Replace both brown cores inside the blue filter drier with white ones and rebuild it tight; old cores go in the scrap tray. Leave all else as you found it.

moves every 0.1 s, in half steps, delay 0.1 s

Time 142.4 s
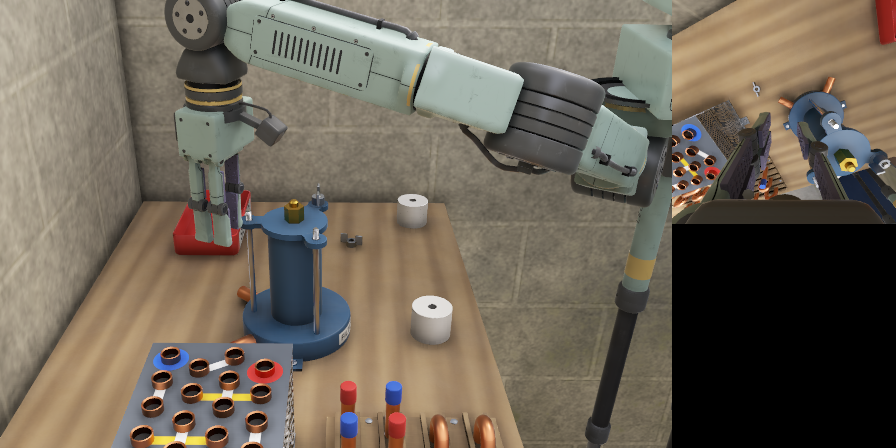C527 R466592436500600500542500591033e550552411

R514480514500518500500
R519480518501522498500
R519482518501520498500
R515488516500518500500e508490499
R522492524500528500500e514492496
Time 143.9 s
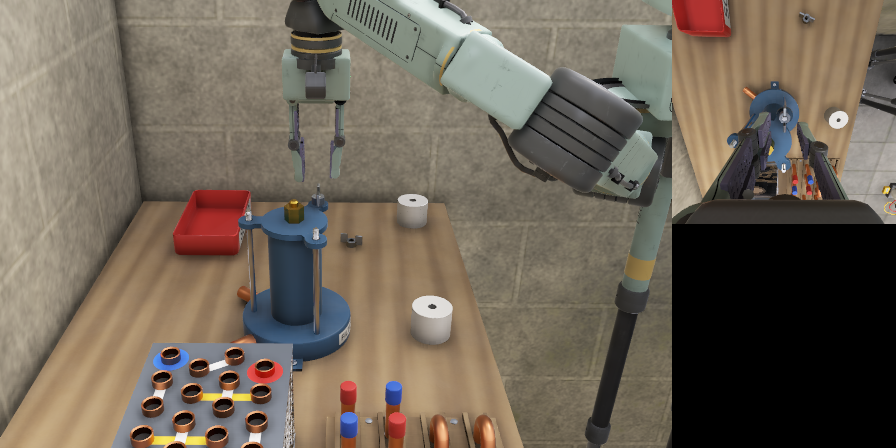C527 R493586464500600500600500500033e556554406

hold
R500518500
R500538500500500500487
R498546499
R500540500500494500500e502516491
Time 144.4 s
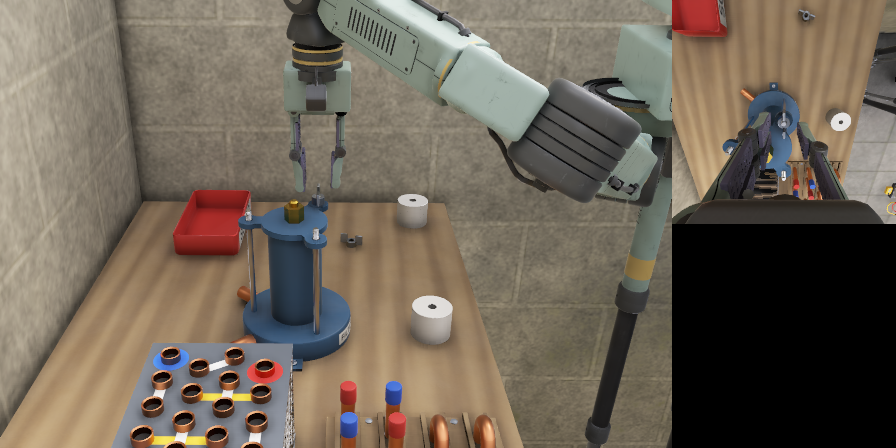C527 R494591465500600500600500499032e556556405

R500524500500456500500e511488499
R500508500500412500500e519464506
R500500500500390500500e523454509
R500500500500384500500e512478505
R501500498500384500500e504492501
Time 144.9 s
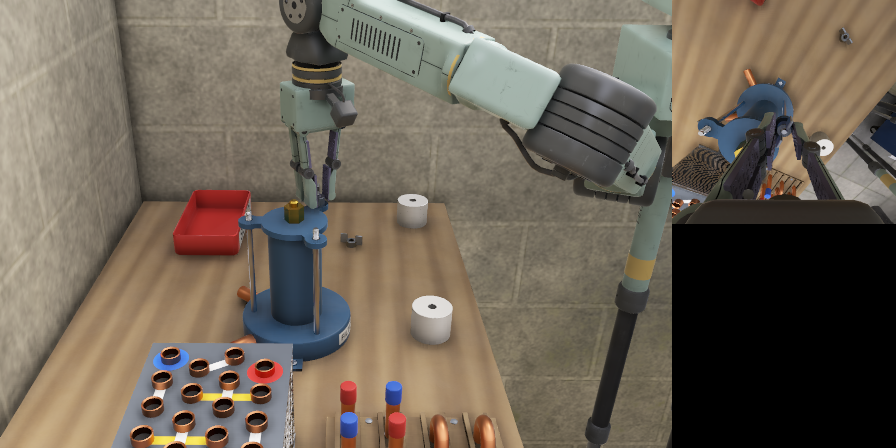C527 R493595464500600500583500555021e559552405

R500500500501382498500e498504499
R502498501500382500500e503494503
R502500501500384500500e502498501
R502500501500384500500e501500498
R500500503500398500525e497504497
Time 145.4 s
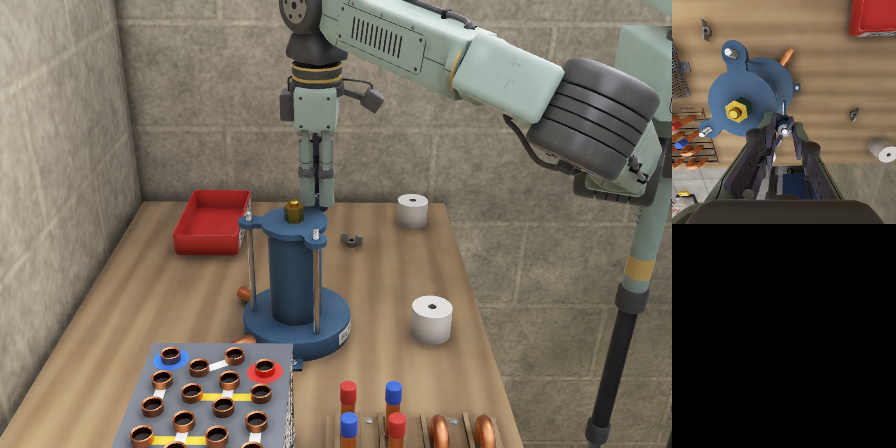C527 R493595464500600500495500600021e560551406

R500500503500478500500
R499500502500568500500
R498500499501616498500e477550491
R498500499501624498500e484536494
R500500500500626500500e494516498
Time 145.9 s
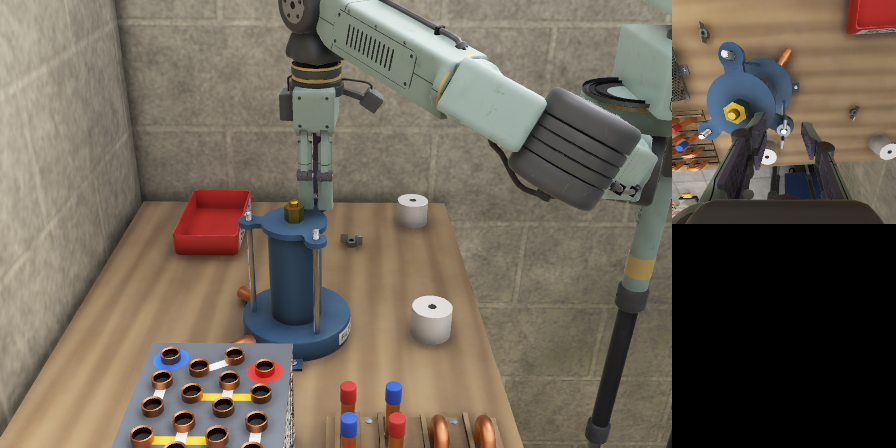C527 R493595464500600500518500598046e556558404

R502500501500630500500e500500500
R500500500500628500500e498504499
R500500500500626500500e503496500
R500500500500624500500e498506499
R500498500500626500500e503496500
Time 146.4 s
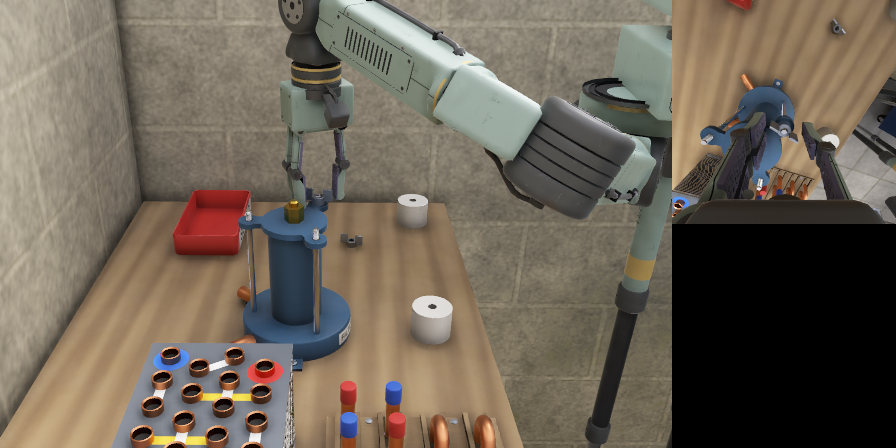C527 R493595464500600500597500526046e555560404

R500500500500628500500e498506499
R500500500500626500475e503496500
R500500500500628500500e501500498
R500500500500626500500e501498498
R500500500500628500500e503498500
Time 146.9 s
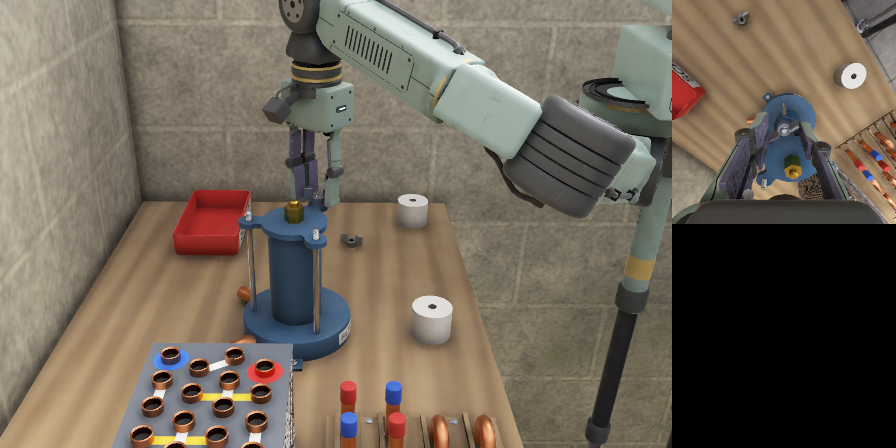C527 R493595464500600500566500425035e555560404

R500500500500612500500e503498500
R501500498500526500500
R501500498500436500500e516470503
R500500500500384500500
R501500498500374500500
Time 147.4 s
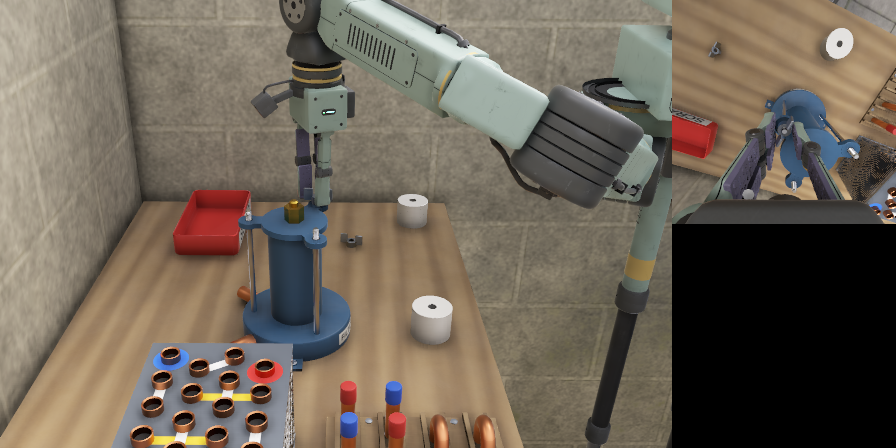C527 R493595465500600500545500411021e557557404

R501500498500372500500
R500500497500374500500e509482505
R501498498500372500500e502496501
R501498498501372498500e497508497
R501500498501372498500e498502499
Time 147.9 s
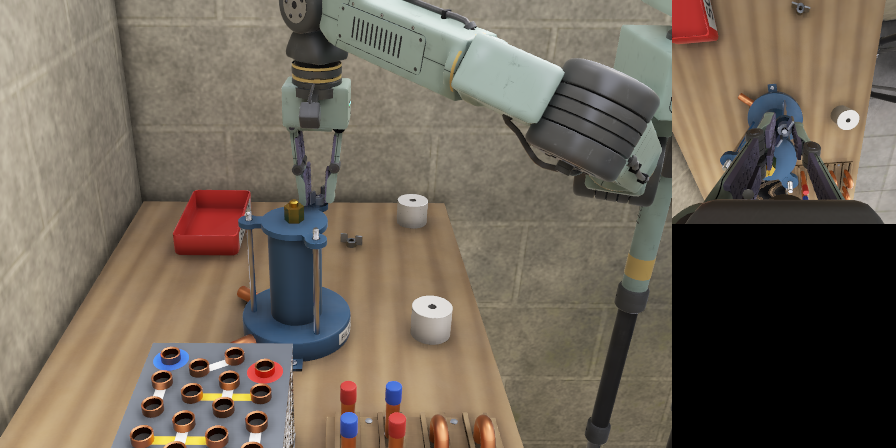C527 R493595464500600500600500502021e560551406

R502500501500374500500e500496503
R502500501498372499500e497502500
R502500501498372499500e499500502
R500500500500372500500e500498500
R502500501500374500500e498506499
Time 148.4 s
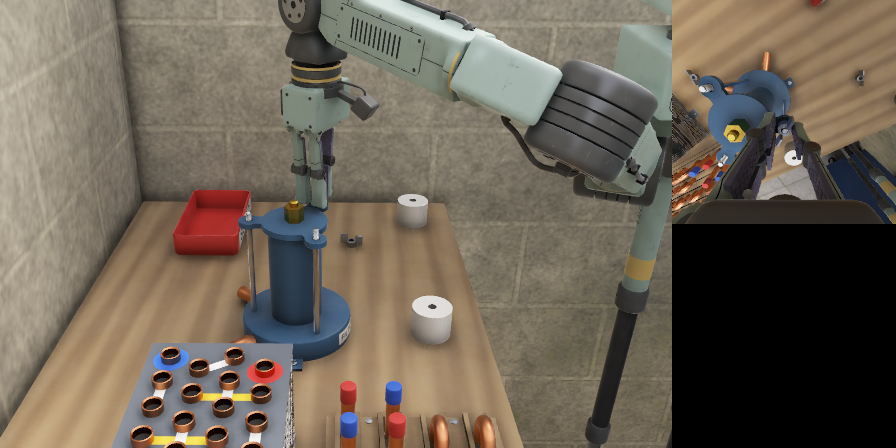C527 R493595464500600500542500591021e559551406

R500500503500374500500e500500500
R499500502500384500500e497502500
R499498502500424500500
R499500502502466501500
hold
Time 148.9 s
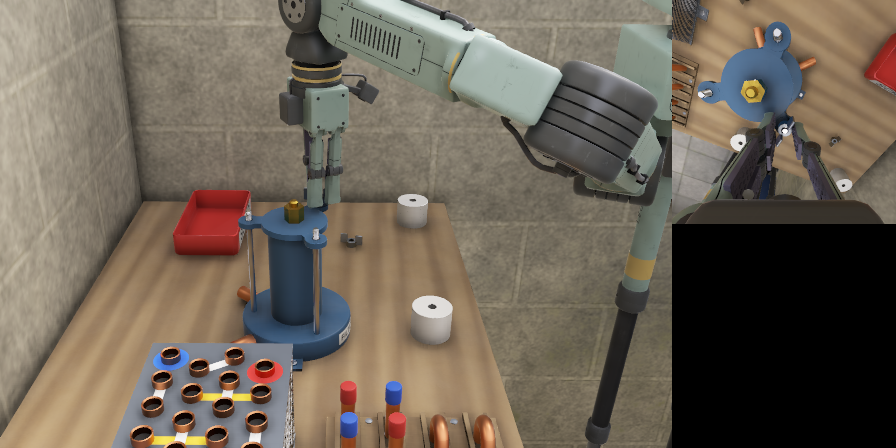C527 R494595464501600500456501590021e559552406

R499500502
R499500502500510500525
R499500502500552500500
R499500502500596500500
R500500500500622500500e475550492
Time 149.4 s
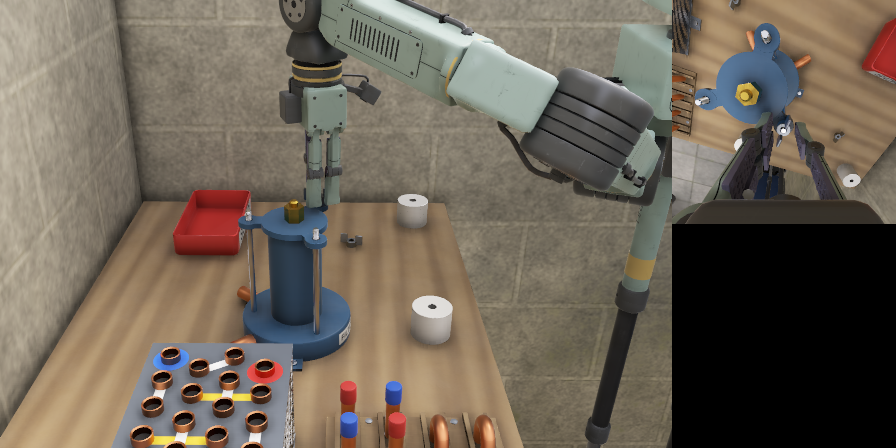C527 R494595465500600500475500597031e558553405

R500500500500628500500e488522498
R500500500500626500500e493512499
R500500500500624500500e500500500
R500500500500628500500e497504500
R500500500500628500500e502496501
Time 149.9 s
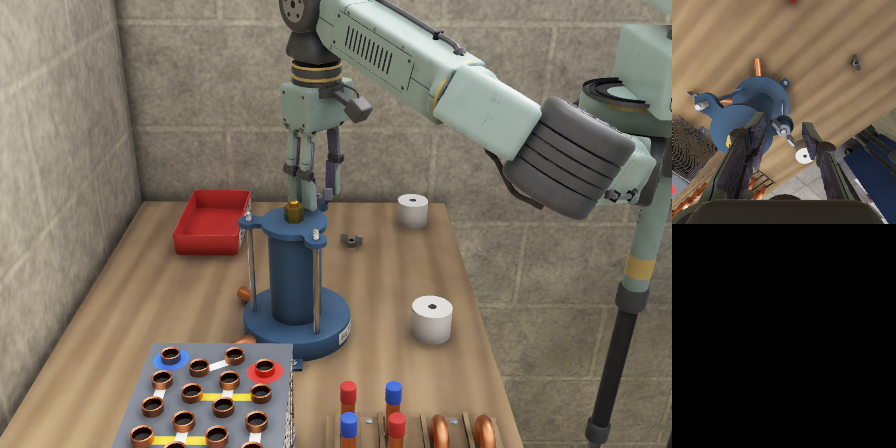C527 R493595465500600500576500565046e555560404

R500500500500626500500e500498500
R500500500500626500500e500498500
R500500500500624500500e503496500
R500500500500626500475e500502500
R500500500500626500500e503496500
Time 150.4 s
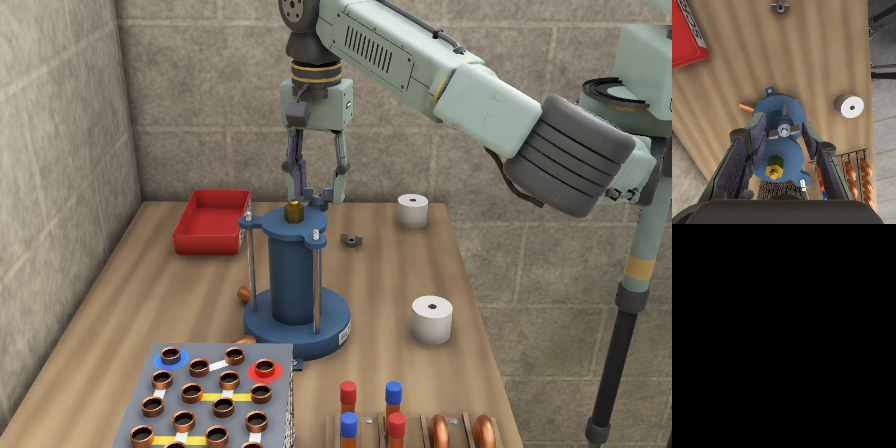C527 R493595465500600500592500461046e555560404

R500500500500628500500e496508499
R500500500500624500500e500500500
R500500500500610500500e498506499
R500500500500528500500
R500500500500438500500e516472503
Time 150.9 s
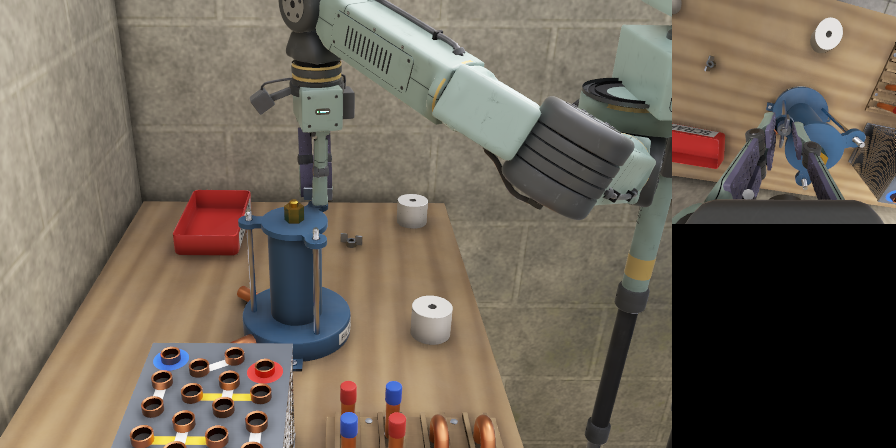C527 R493595465500600500514500401021e555560404

R500500500500382500500
R500498500500374500500
R501498498500372500500
R500500497500374500500e509484502
R501500498500374500500e506490502
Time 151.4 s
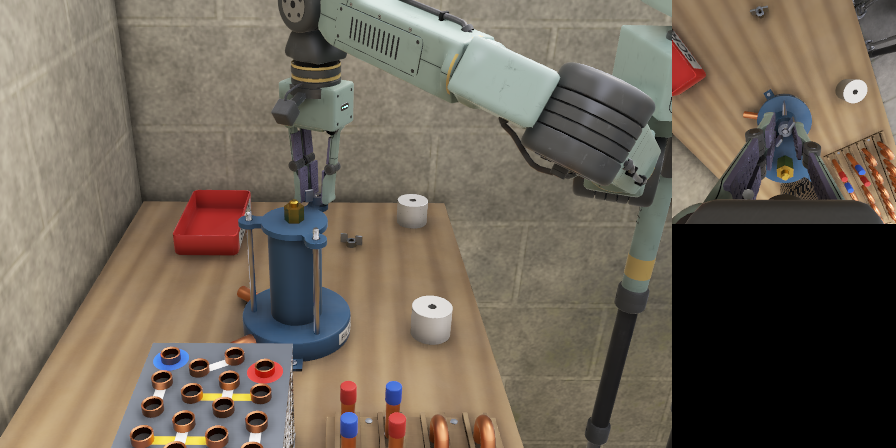C527 R493595465500600500591500458022e559552406

R500500500500372500500e500500500
R503500500500374500500e500500500
R503500500500374500500e496506499
R503500500500376500500e500500500
R502500501500372500500e500496503
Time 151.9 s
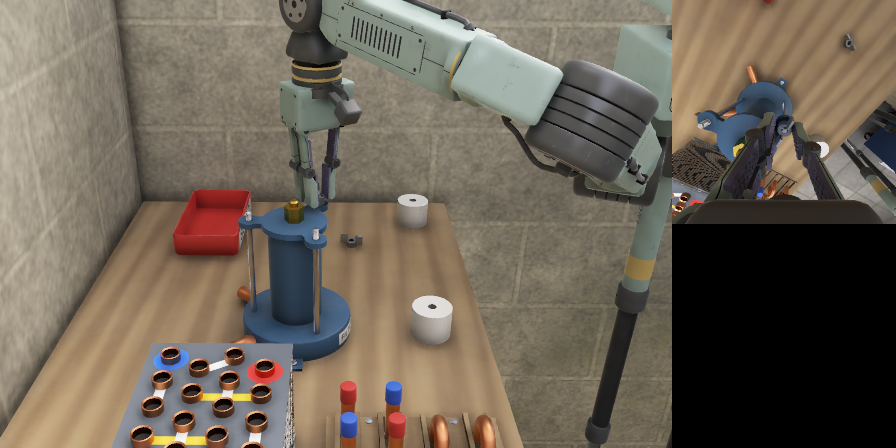C527 R493595464500600500577500563021e559551405

R502500501501372498500e497504500
R500500503501374498500e497502500
R499500502500374500500e499498502
R499500502500384500500e503492503
R499500502500422500500e502498501
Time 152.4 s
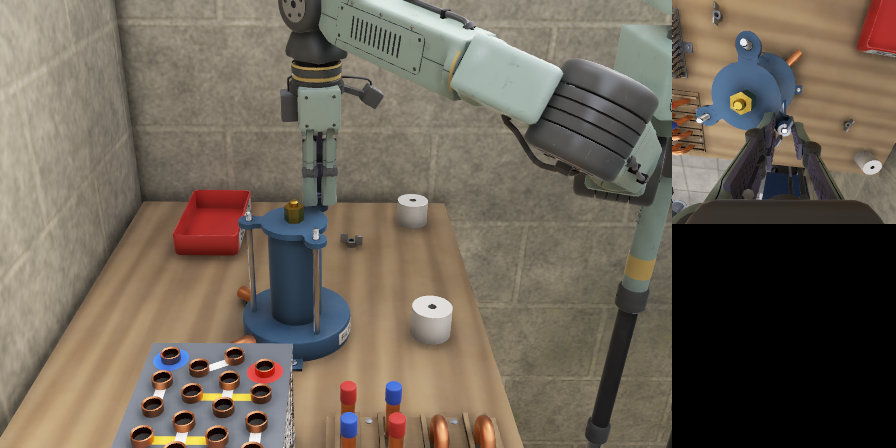C527 R494595464500600500477500597021e559551406

hold
hold
hold
R499500502502550501524
R499500502502600501500e479542490
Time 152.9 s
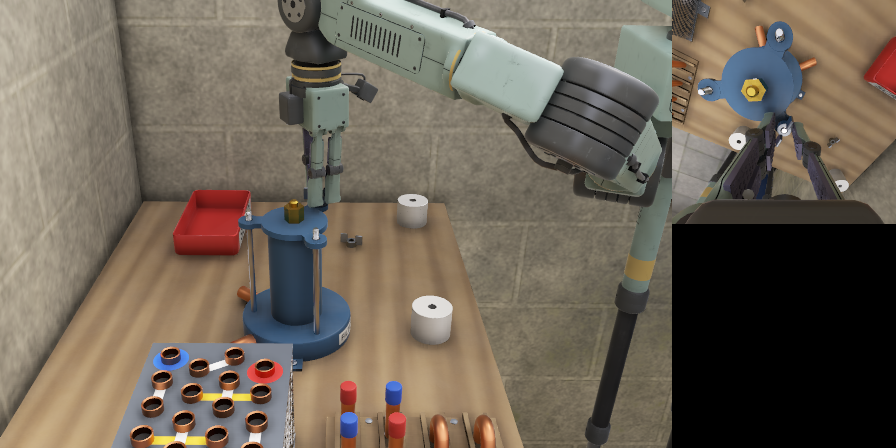C527 R494594464501600500456500590021e560551406

R500500500500626500500
R500500500500624500500e480536496
R500500500500628500500e491516498
R500500500500626500500e500498500
R500500500500626500500e498504499
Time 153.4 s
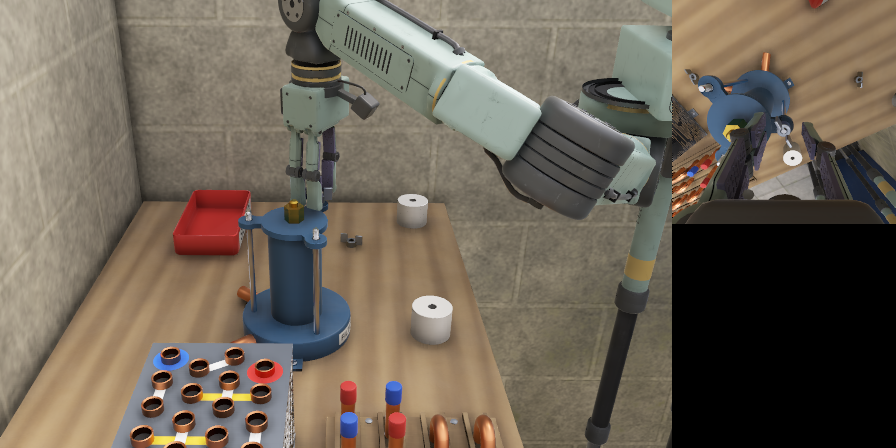C527 R493594465500600500560500580045e555560404

R500500500500626500500e503496500
R500500500500626500500e500500500
R500500500500626500500e503496500
R500500500500626500500e503498500
R498500499500626500475e503498500
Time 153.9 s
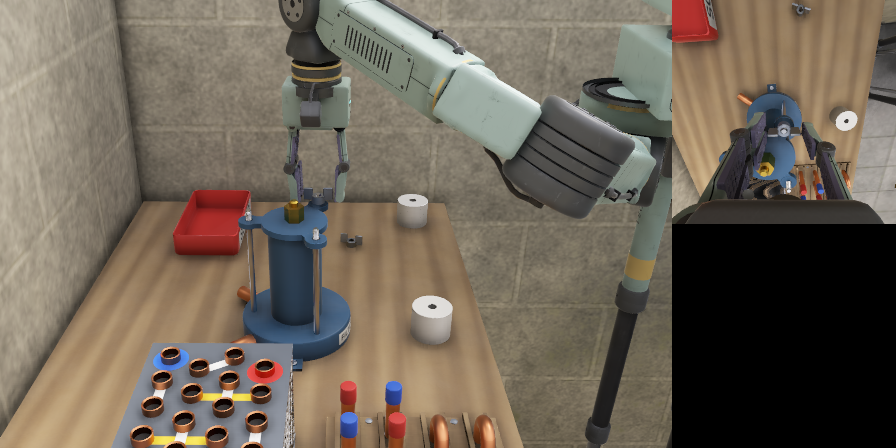C527 R493595465500600500598500481045e555560404

R500500500500628500500e498504499
R500500500500626500500e497508497
R500500500500624500500e503496500
R500500500500608500500e503498500
R500500500500528500500e510484501
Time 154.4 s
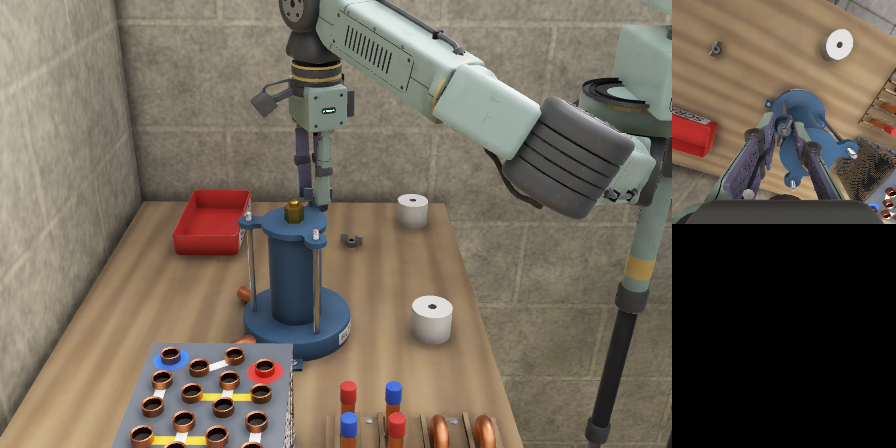C527 R493595464500600500527500404020e555560404

R500500500500438500500
R500498500500384500500
R500498500500372500500
R500500500500374500500
R501500498500372500500e513480503
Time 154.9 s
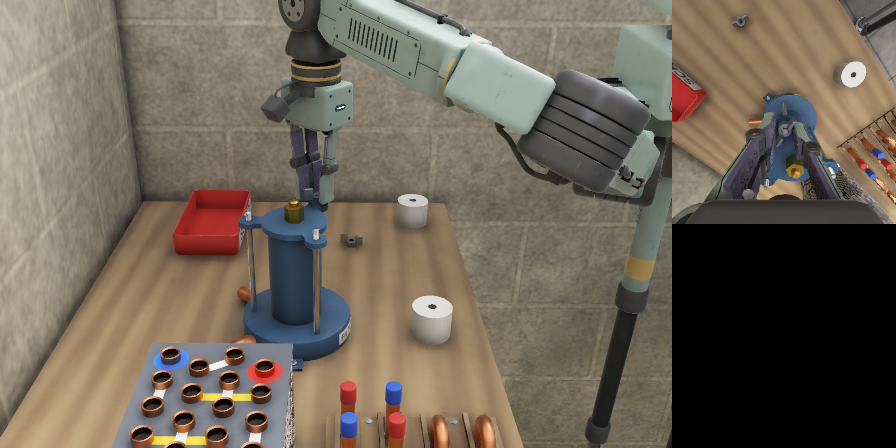C527 R493594465500600500580500439021e558554405

R501500498500374500500e507492501
R501500498500372500500e498506499
R503500500500374500500e498504499
R502500501500374500500e500498500
R502500501500374500500e500498500
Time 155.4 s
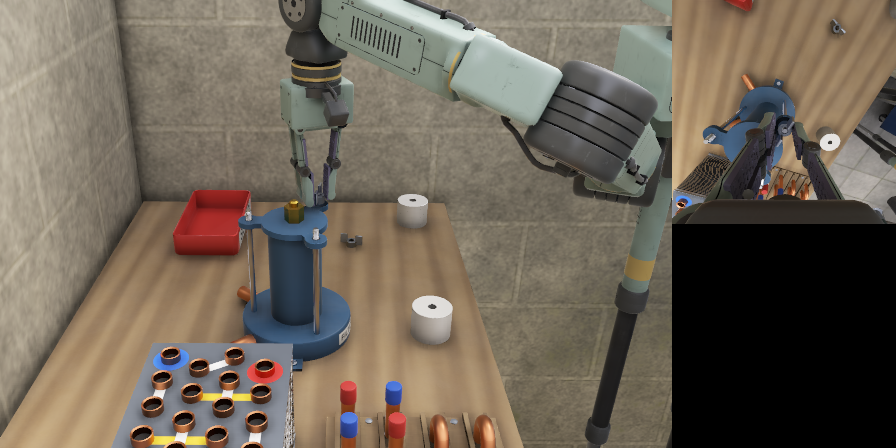C527 R493594464500600500590500545021e559552406

R502500501500372500500e500500500
R502500501501372498500e500502500
R502500501501374498500e497502500
R500500503500372500500e500500500
R500500503500390500525e494510498
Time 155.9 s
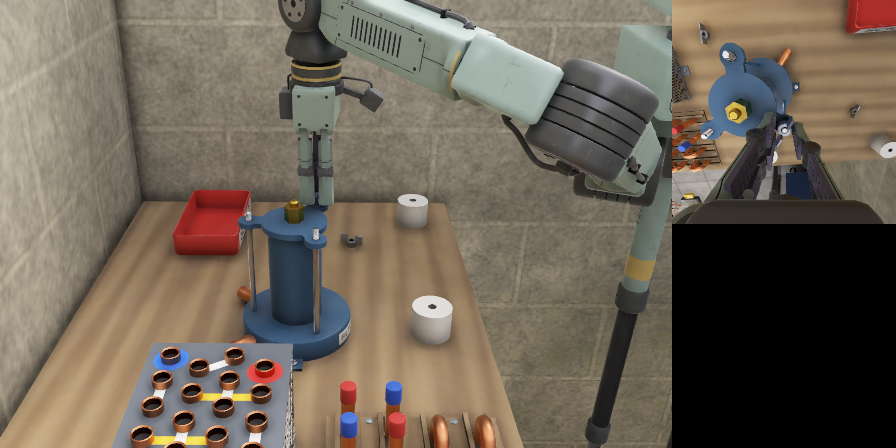C527 R493594464501600500498500600021e559551406

R499500502500474500500
R499500502500564500500
R500500500500616500500e475550492
R500500500500624500500e490522497
R498500499500624500500e496508499
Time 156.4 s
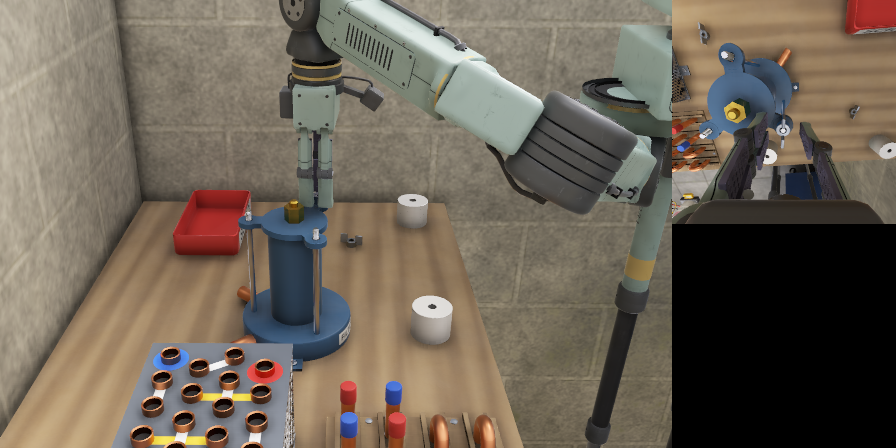C527 R493594465500600500520500598045e555559404

R500500500500624500500e500498500
R500500500501626498500e500498500
R500500500500628500500e502496501
R500500500500628500500e498506499
R500500500500628500500e498506499
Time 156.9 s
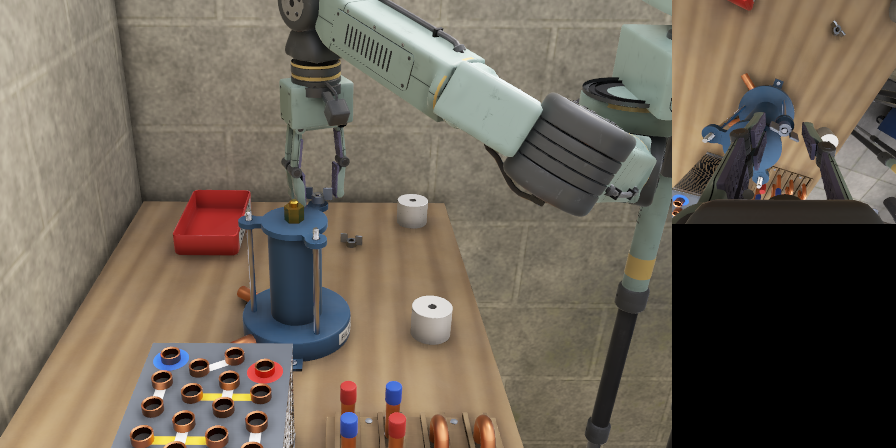C527 R493594465500600500596500526046e555559404

R500500500500628500500e503496500
R500500500500626500475e500500500
R500500500500628500500e503496500
R500500500500626500500e500500500
R500500500500626500500e501500498
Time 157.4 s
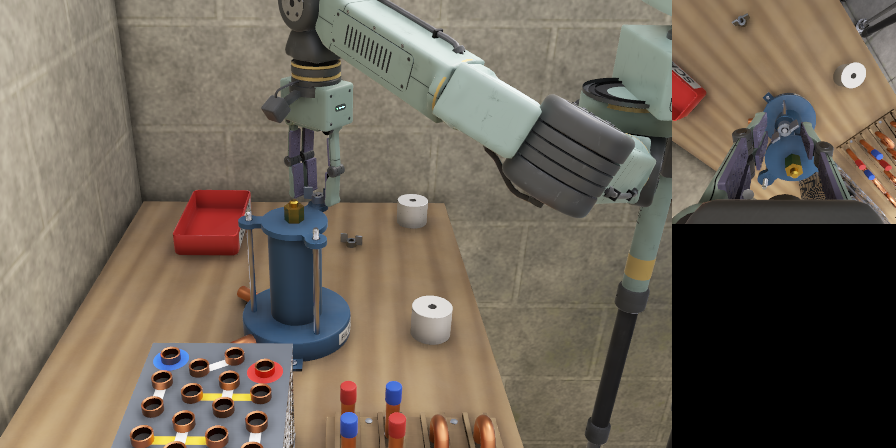C527 R493594465500600500565500424039e555560404

R502500501500610500500e501500498
R500500500500528500500e512480502
R500500500500436500500e522460505
R500498500500384500500e526448509
R500498500500372500500e519466506
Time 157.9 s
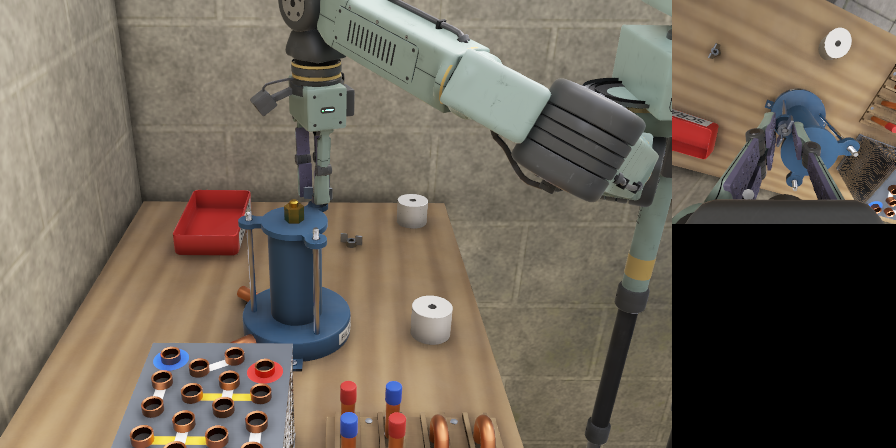C527 R493594465500600500545500410021e557556405

R500500497500370500500e510484503
R501500498500372500500e504500498
R501500498500372500500e504494501
R501500498500374500500e500500500
R503500500500372500500e500500500
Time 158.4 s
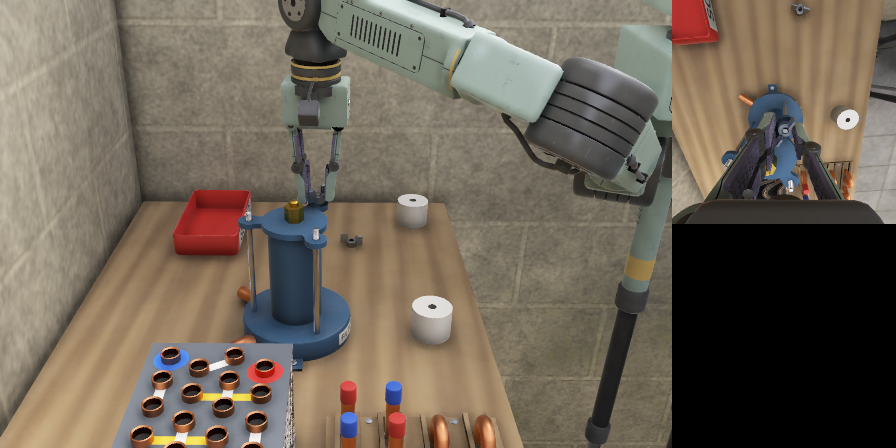C527 R493594465500600500600500501021e559551406

R503500500500372500500e496506499
R502500501500374500500e497502500
R502500501501372498500e499498502
R502500501501372498500e497504500
R500500503500374500500e499500502
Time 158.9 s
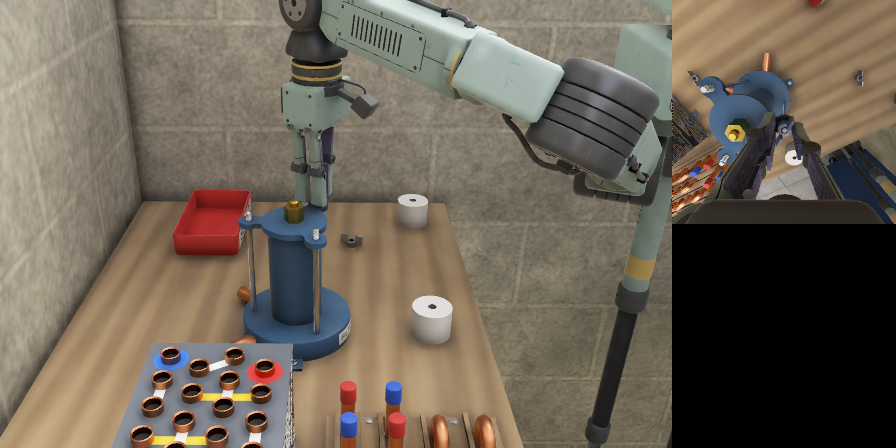C527 R493594464500600500542500591021e560551406

R500500503500372500500e499498502
R500498503500382500500e496506499
R499500502500422500500e493514496
hold
hold
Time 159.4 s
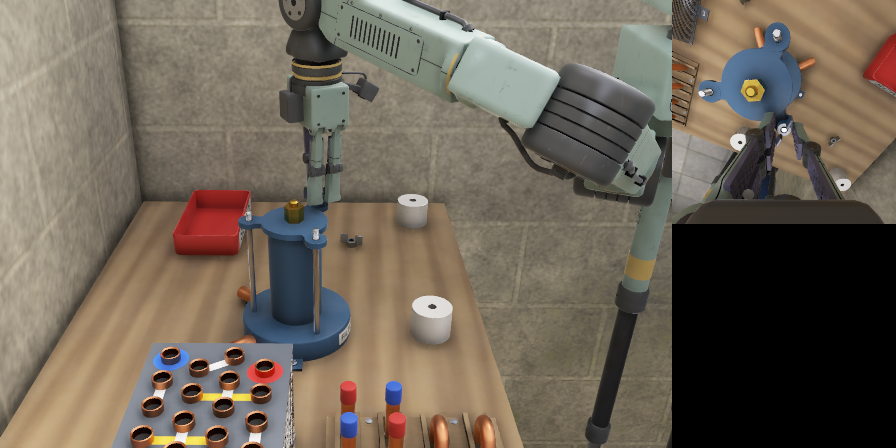C527 R494594464500600500455501589021e559552406

R499500502502500501500
hold
hold
R499500502500550500524
R499500502500600500500e477542493
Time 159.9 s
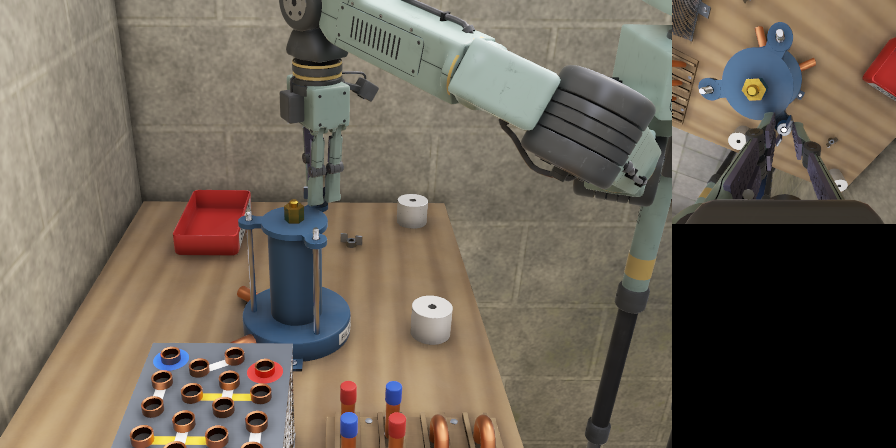C527 R494594464500600500456500590021e559553405

R498502499500626500500e477546493
R498500499500628500500e491518498
R500500500500628500500e500502500
R500498500500628500500e500498500
R500500500500628500500e503496500
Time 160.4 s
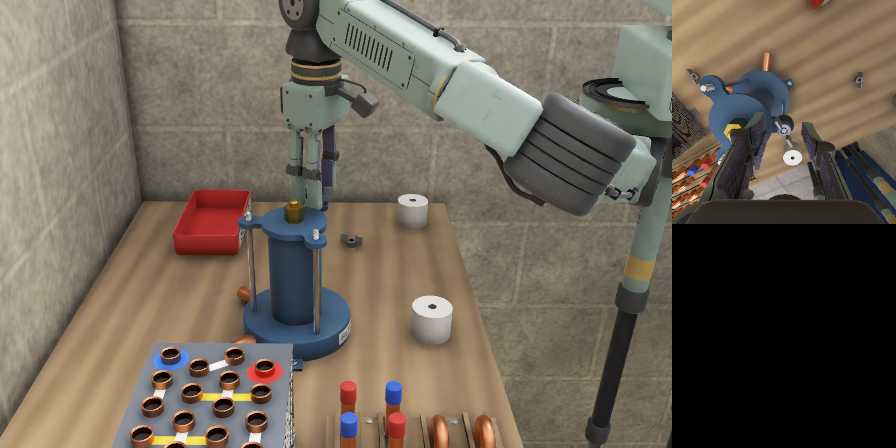C527 R493594465500600500560500580045e555559404

R500500500500626500500e500500500
R500500500500626500500e503498500
R500500500500628500500e496510499
R500500500500626500500e500500500
R500500500500626500475e498504499
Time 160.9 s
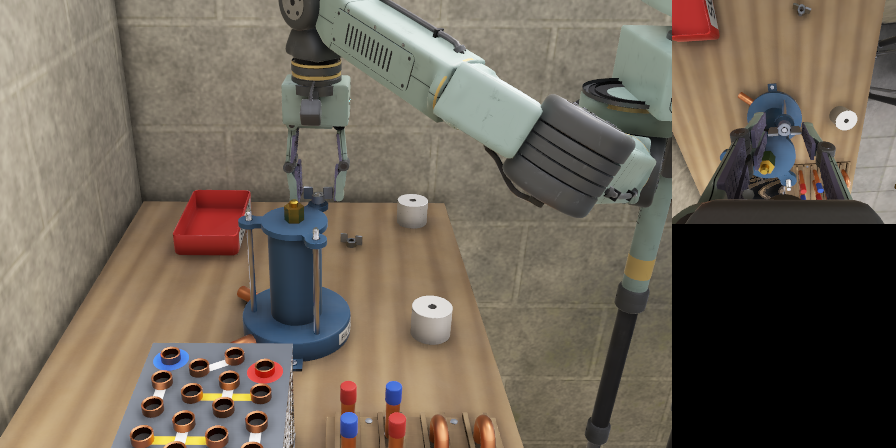C527 R493594465500600500598500481045e555560404

R500500500500626500500e500498500
R500500500500628500500e503496500
R500500500500628500500e500500500
R500500500500610500500e507488501
R500500500500528500500e517468504
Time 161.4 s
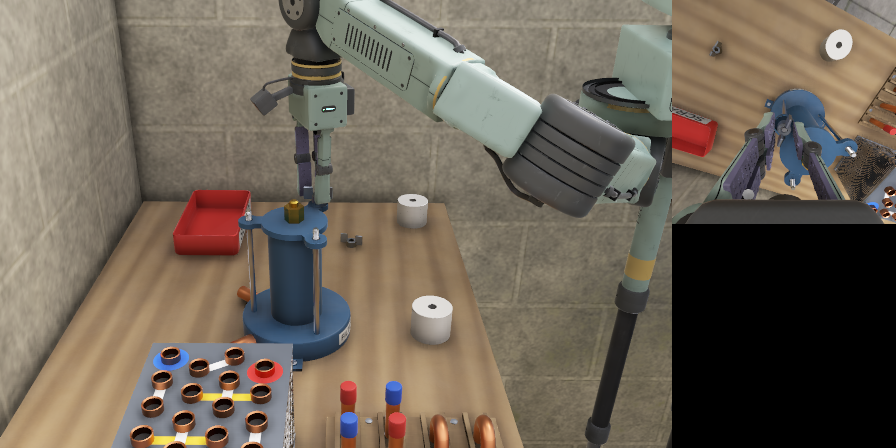C527 R493594465500600500527500404020e555560404

R500500500500436500500
R500500500500384500500
R500500500500374500500
R501500498500374500500e510482503
R501498498500370500500e500504497
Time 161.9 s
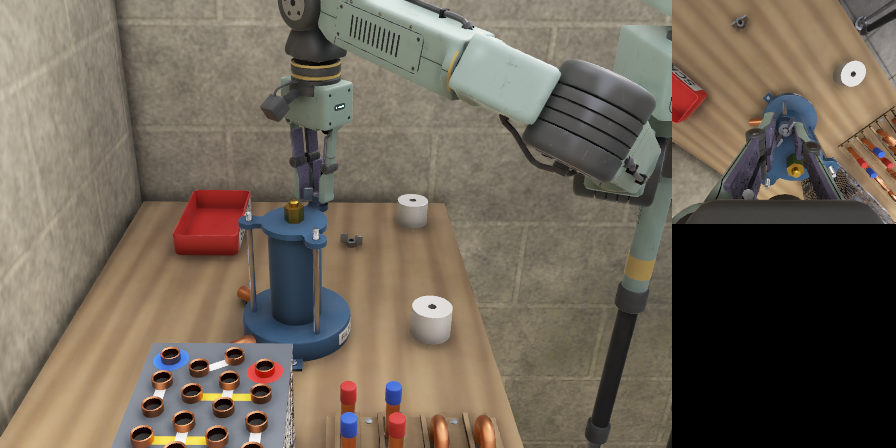C527 R493594465500600500579500439021e559551406

R501498498500374500500
R501498498500372500500e503494503
R503500500500374500500e502498501
R502500501500374500500e494510498
R502500501498374499500e497500500
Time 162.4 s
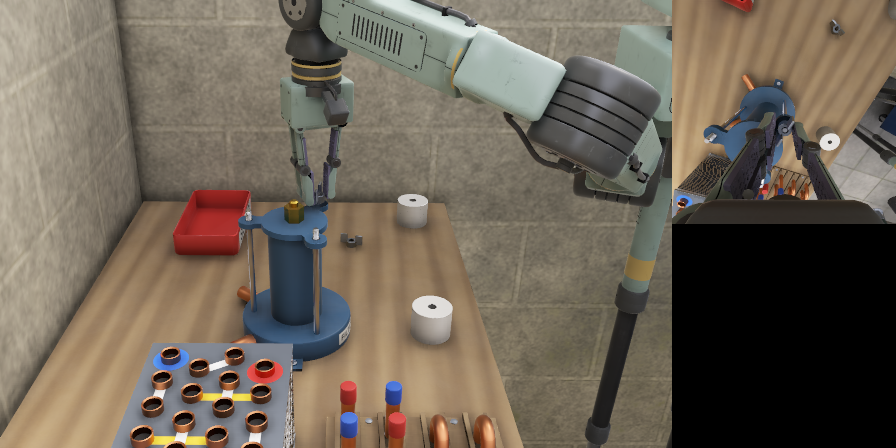C527 R493594464500600500589500545021e560551406

R502500501500374500500e499500502
R502500501500374500500e498506499
R500500503500372500500e500498500
R500500503501374498500e500498500
R500500503502392501525e498504499
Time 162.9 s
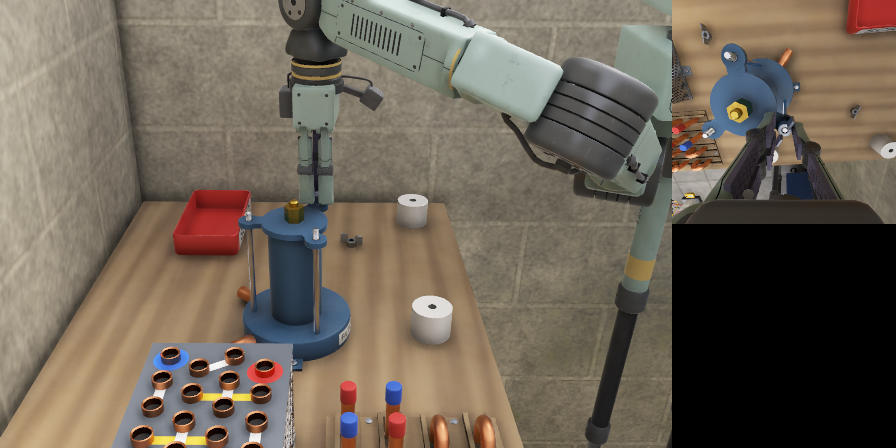C527 R493594464500600499498501600021e559551406

R499500502502474501500
R499500502500562500500
R500500500500614500500
R500500500500628500500e483532496
R500500500500626500500e493512499
